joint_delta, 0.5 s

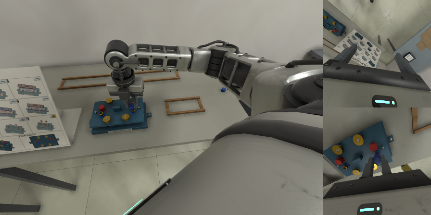R joints 62 36 -70 102 -111 97 98, 434 -142 926, 0 0 -100, -61 -79 0, 21. L joints -21 142 38 63 132 -113 10, 411 368 1353, 0 0 -100, 0 100 0, 110. Torso joints 463. Base. Head -36 52. Camera 101 -44 1329, 50 -36 -79, -59 -81 0

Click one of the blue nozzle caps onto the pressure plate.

R487500492495487485497479 B500500500
